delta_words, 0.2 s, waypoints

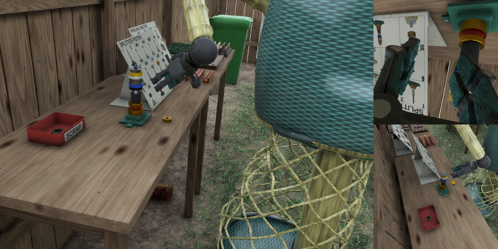R -63 350 1171, -56 63 53, -69 -1 -72, 53. Base. Camera 1304, 2 40 92, 100 -6 0

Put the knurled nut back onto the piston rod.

R right 7 down 26 away 3 tipnear 10 cw 9 tipright 9 B500500500
